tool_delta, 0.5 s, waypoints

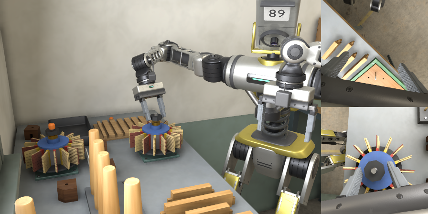R -18 436 1170, 26 88 -40, -84 0 -55, 56. L 316 338 796, 0 100 0, 79 0 -62, 110. Base. Camera 585, 0 32 95, 100 0 0

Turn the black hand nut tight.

R499501503500478500500 B500500500
